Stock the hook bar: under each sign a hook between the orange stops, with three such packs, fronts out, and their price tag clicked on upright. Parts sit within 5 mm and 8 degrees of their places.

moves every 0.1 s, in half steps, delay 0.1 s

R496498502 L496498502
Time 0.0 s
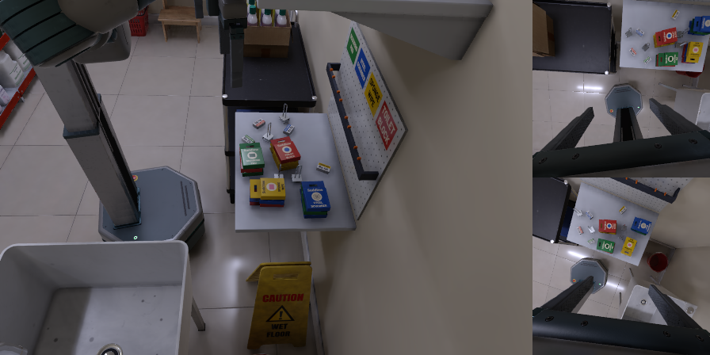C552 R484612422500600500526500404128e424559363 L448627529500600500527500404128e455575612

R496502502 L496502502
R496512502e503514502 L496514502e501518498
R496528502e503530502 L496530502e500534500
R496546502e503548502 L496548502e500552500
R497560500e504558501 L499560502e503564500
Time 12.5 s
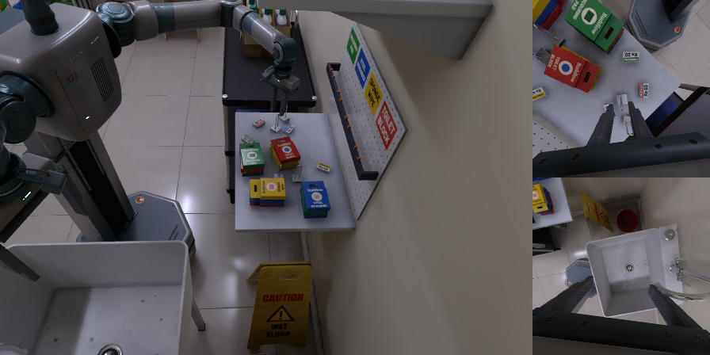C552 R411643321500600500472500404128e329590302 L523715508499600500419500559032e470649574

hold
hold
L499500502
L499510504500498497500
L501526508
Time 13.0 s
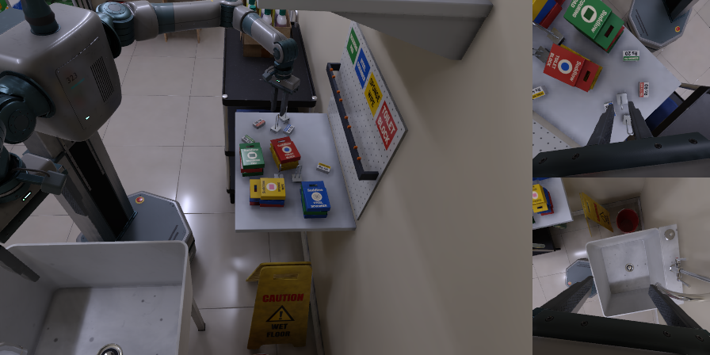C552 R411643321500600500472500404128e329590302 L524716508500600500419500558032e470649574

L501544508
L501560508
L501568506
L500570503e501524493
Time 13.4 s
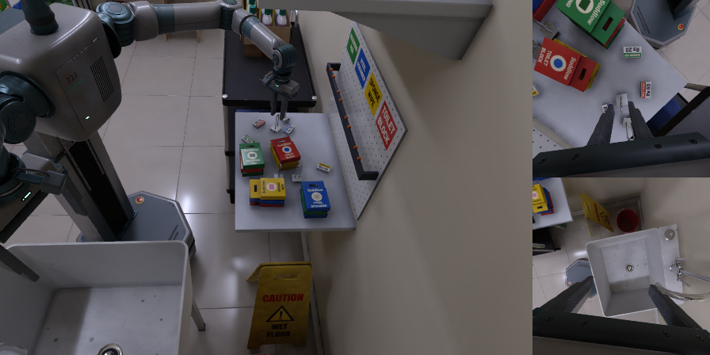C552 R411643321500600500472500404128e329590302 L524723509501600500418501558032e469652575

L499562502
L499548502500500500500
L497530500
hold
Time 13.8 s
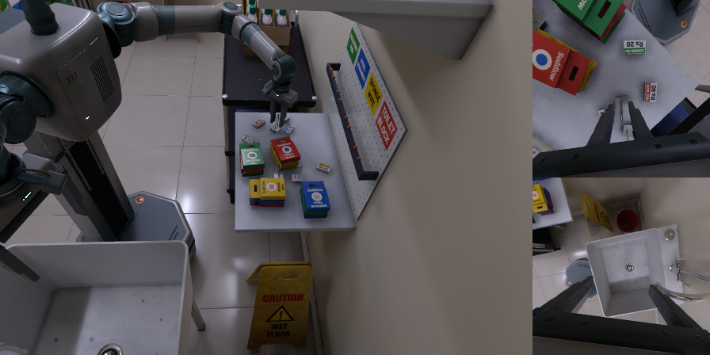C552 R411643321500600500472500404128e329590302 L524734509500600500418500558032e469656574

hold
L499498502500500500468
L499498502
hold
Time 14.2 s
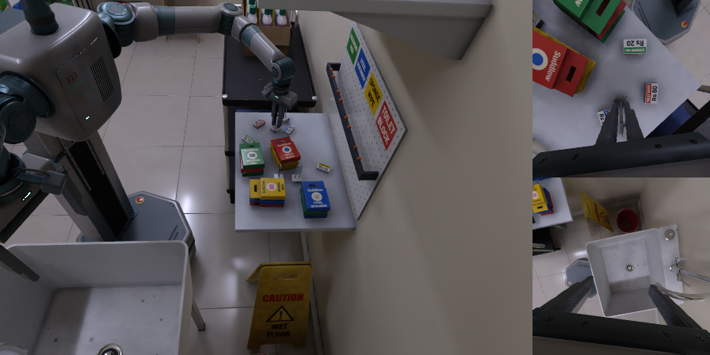C552 R411643321500600500472500404128e329590302 L524734509500600500418500558003e469656574

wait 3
L497492500
L491484498501504496500
L478466493501518488500
L464448484504534478500
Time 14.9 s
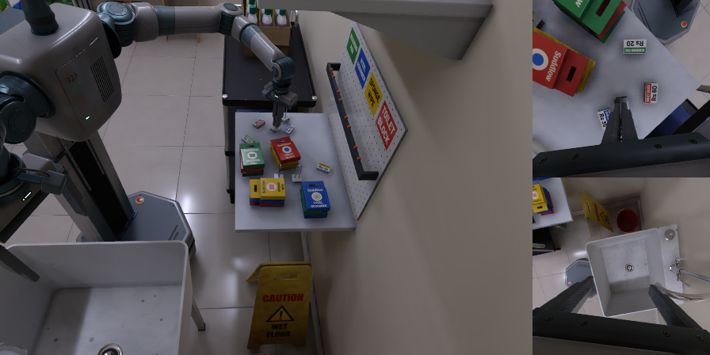C552 R411643321500600500472500404128e329590302 L524733509501600500419501559003e469656575

L462432468508554468500
L471424447513568457500
L504422417520578452500
L536420393527582450500
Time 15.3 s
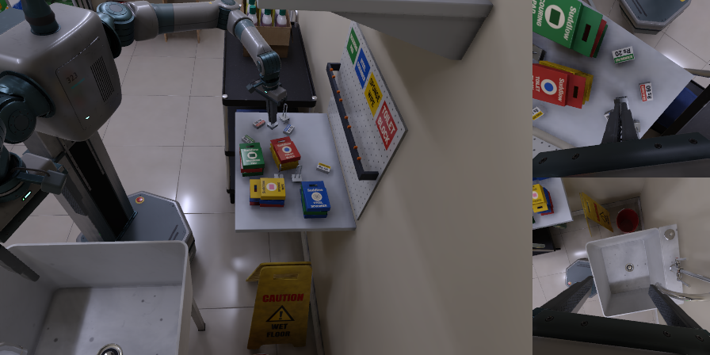C552 R411643321500600500472500404128e329590302 L519723503520598502441511580003e468652577

L564418377532580449500
L577416367538578448500e571470393
L581414365546576447500
L581412365552574447500
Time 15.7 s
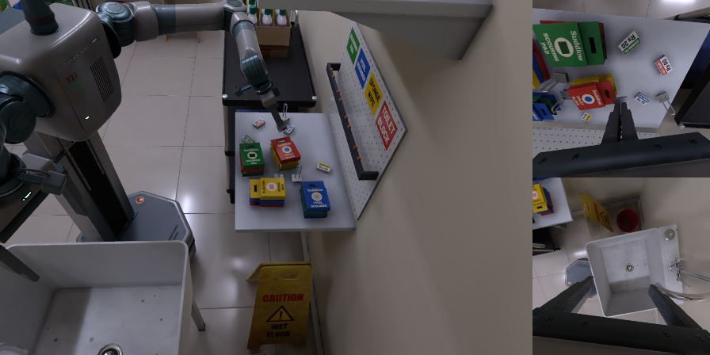C552 R411643321500600500472500404128e329590302 L529710484548588504485504599003e479648561

L579410367556570448500
L579410367561564449500
L578410368566560448500
L577410367571554449500
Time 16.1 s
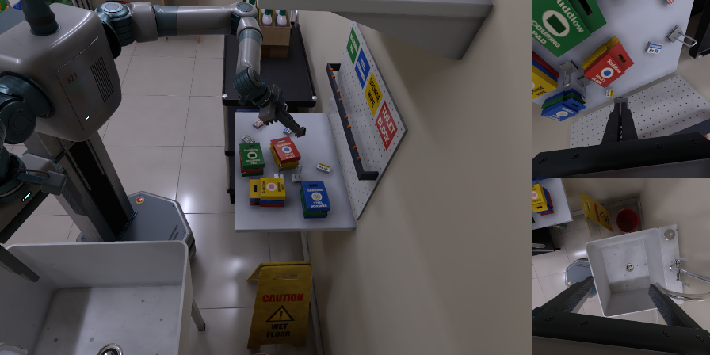C552 R411643321500600500472500404128e329590302 L542696462573568505520471594003e488640539

L575408368576548448500
L574408367580542451500
L567410372582536450500
L562414379585532450500
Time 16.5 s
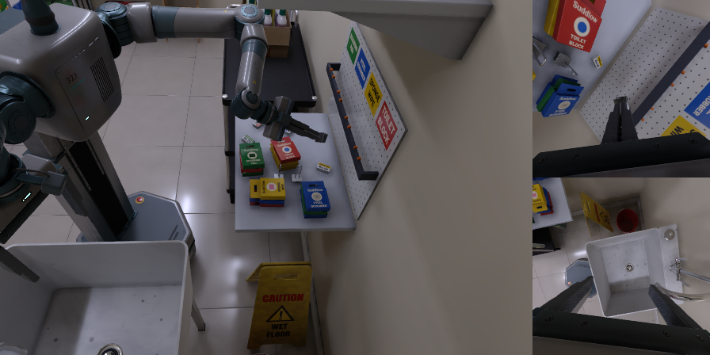C552 R411643321500600500472500404128e329590302 L555682440590542507528429565003e491631514

L550424391587524451500
L540434407583518453500
L532452426571510462500
L528468448555506469500
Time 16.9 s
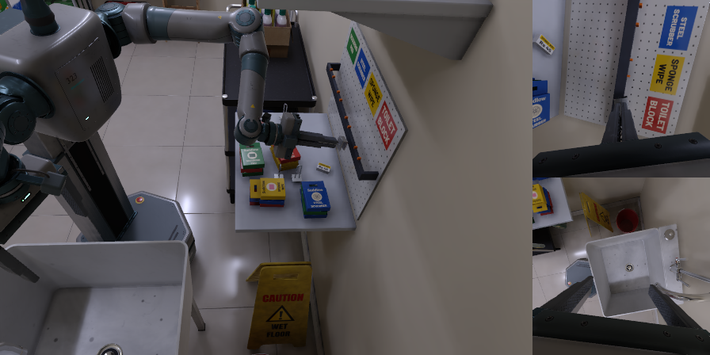C552 R411643320500600500472500404128e329590302 L563670422599512507511403521003e489625492

L523484470535502482500
L517494488519502489500
hold
hold
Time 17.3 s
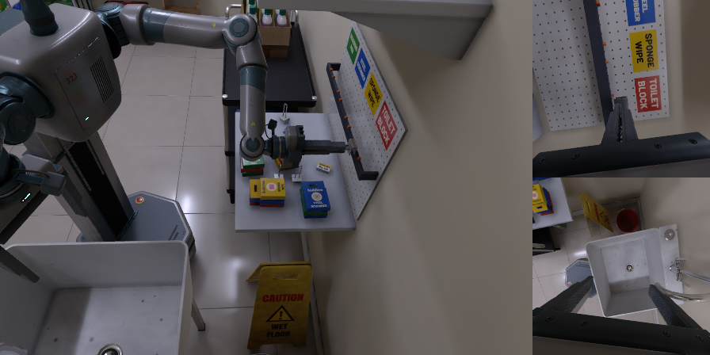C552 R411643321500600500472500404128e329590302 L567668416600500507500400500003e488625485

hold
hold
L508502503
L518506504
L519512505
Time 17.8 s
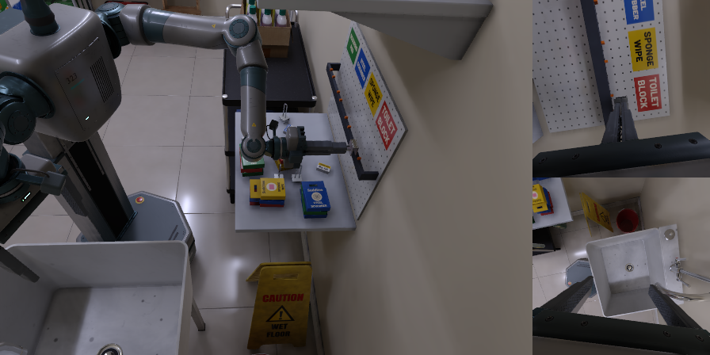C552 R411643321500600500472500404128e329590302 L568668416600500506500400500003e488626484

L518518504
L515518504
L515512504
L512506504
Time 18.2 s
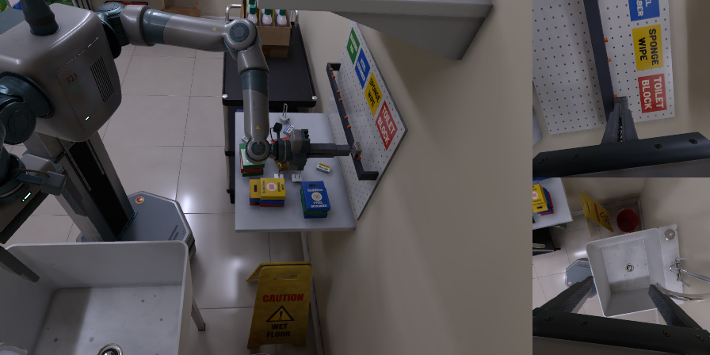C552 R411643321500600500472500404128e329590302 L571671416600500507500400500003e488628484

L508504503
L502508504
L502512504
L502512504
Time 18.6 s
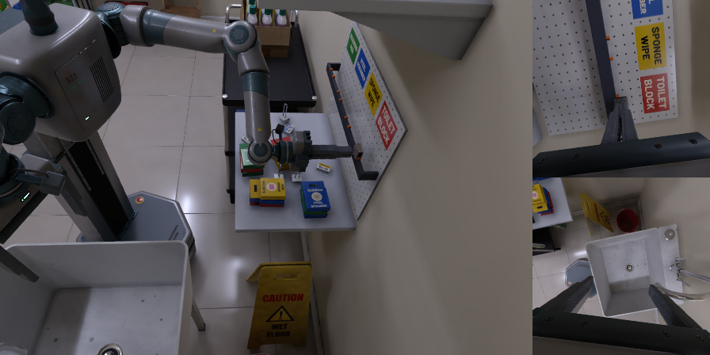C552 R411643321500600500472500404128e329590302 L572673416600500506500400500003e488630484

hold
L501502506
hold
hold
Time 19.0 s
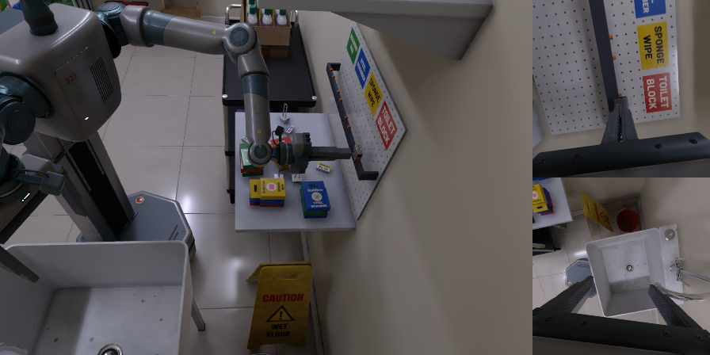C552 R411643321500600500472500404128e329590302 L572674416600500506500400500003e488630483

L501508506
L499514504
L499520504
L499518504
L499514504
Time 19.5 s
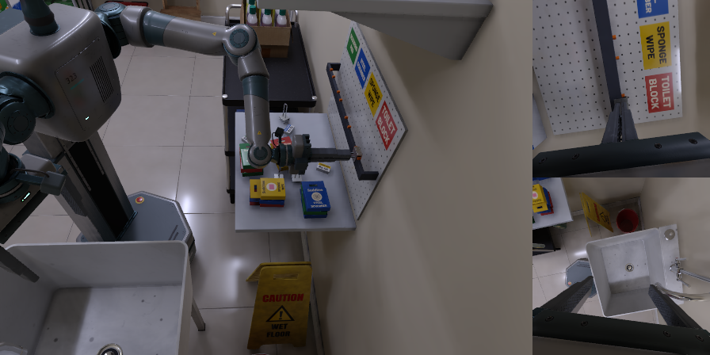C552 R411643321500600500472500404128e329590302 L572677416600500506500400500003e488632483

L499510504
hold
hold
hold
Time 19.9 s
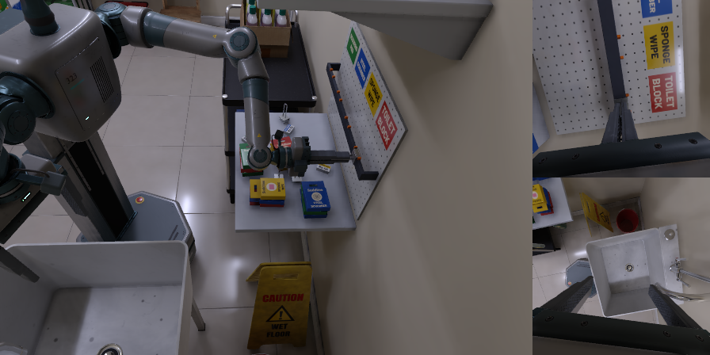C552 R411643321500600500472500404128e329590302 L572678416600500506500400500003e488633483

L500500503499500502523
hold
hold
hold
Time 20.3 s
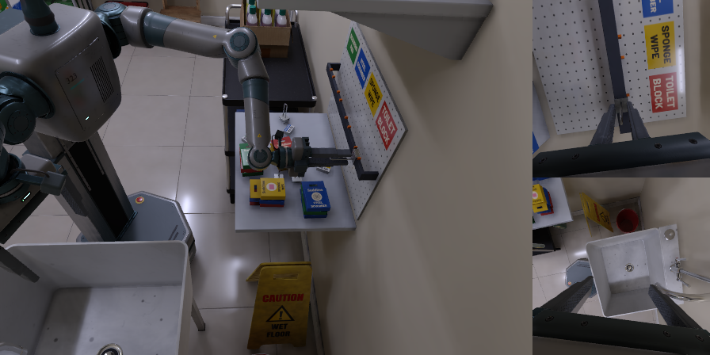C552 R411643321500600500472500404128e329590302 L572679416600500506500400500026e488633483

L496496502
L490496503
L483496499
L470498487499500502500e495498481
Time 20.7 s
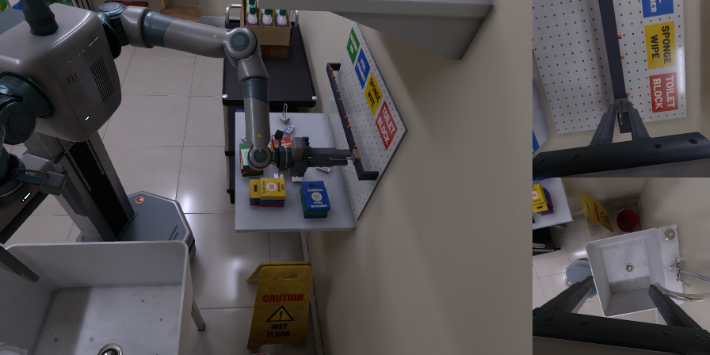C552 R411643321500600500472500404128e329590302 L571678416600500506500400500026e488633483

L462498468493500505500e491496470
L463500438486498512500
L469502417477498520500
L468518434462496532500
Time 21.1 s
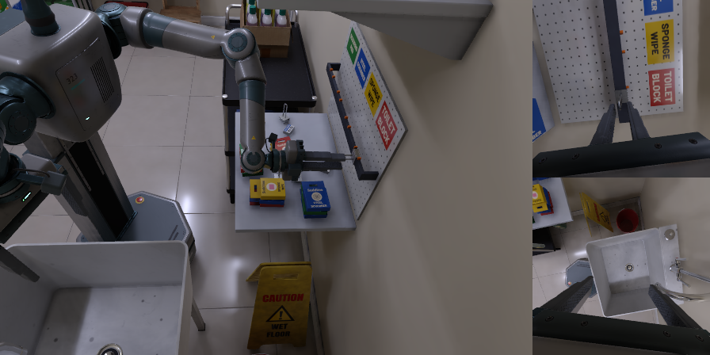C552 R411643321500600500472500404128e329590302 L567679410600504507504400505026e487632479

L461536472451492543500
L449554526441486553500
L437566567433480559500
L427572593431474562500
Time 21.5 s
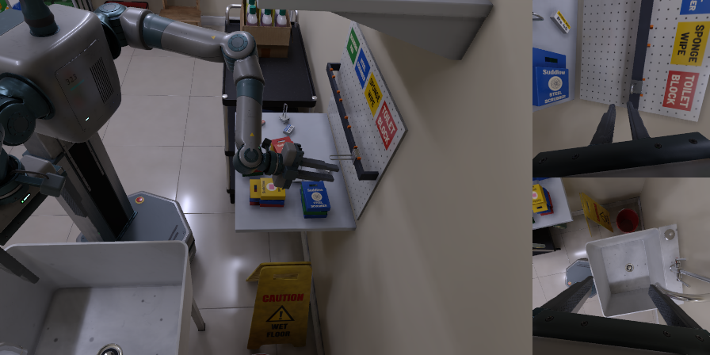C552 R411643320500600500472500404128e329590302 L559686407594534507529412536026e488635483

L420574602431466565503
L417574603434460568500
L418572601438454569500
L430568595446448569500
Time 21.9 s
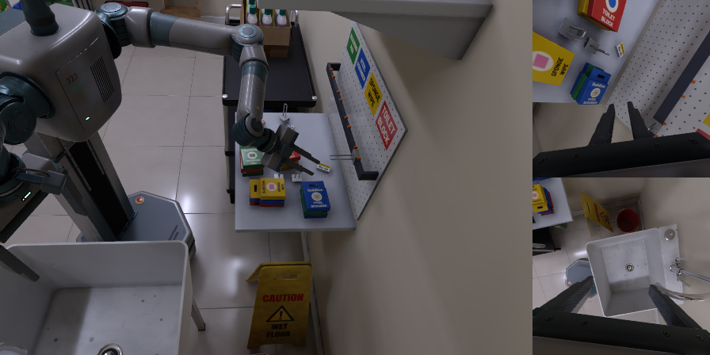C552 R411643321500600500472500404128e329590302 L546698423573568505545447572029e491641504

L446562588450442570503
L470552573457436571500
L490544558463434570500
L503538548471432569500
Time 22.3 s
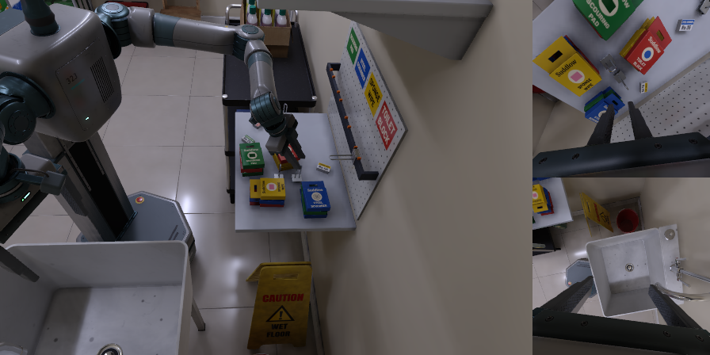C552 R411643321500600500472500404128e329590302 L540708435540592503529484594032e491648515

L509534540477434565500
L508532535484442556500
L507530526488454544500
L504526518495472529500
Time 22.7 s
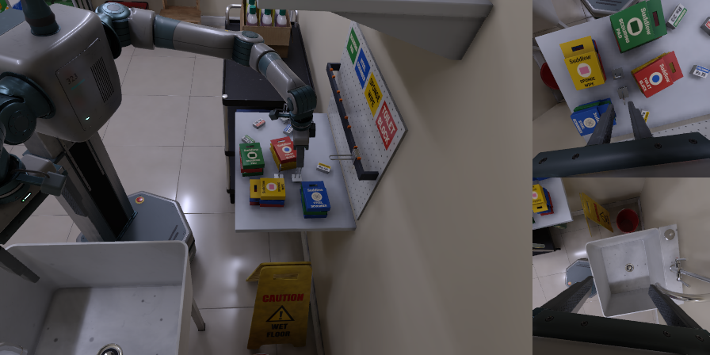C552 R411643320500600500472500404128e329590302 L542714441507600500499500600032e491651512

L501518511
L499510504499494504500
hold
hold
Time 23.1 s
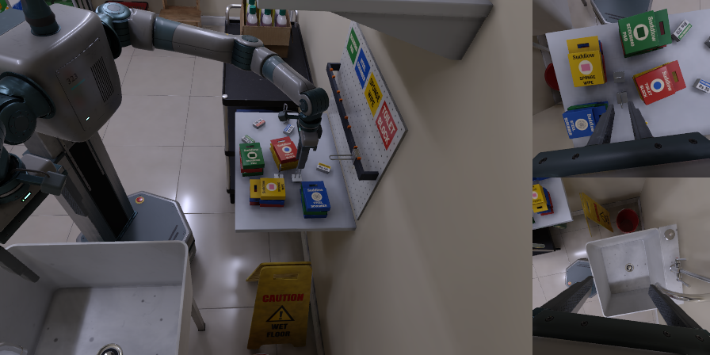C552 R411643321500600500472500404128e329590302 L542716442500600500492500600032e490653510

L499498504500500500500
hold
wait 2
L498510503
L498526503
